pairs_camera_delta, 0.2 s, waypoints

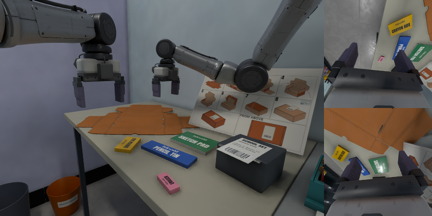R 18 -65 702, -1 97 23, 75 -15 65, 94. L -163 -23 447, -1 97 23, 75 -15 65, 94. Base. Camera 260, 1 -97 -23

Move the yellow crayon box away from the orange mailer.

R: position x=-3 y=-3 z=+3 rotation rx=+0.1 ry=+0.0 rz=+0.1 | L: position x=-3 y=-2 z=+3 rotation rx=+0.1 ry=+0.0 rz=+0.1 | base forward=+39 left=-1 turn_left=+1.4
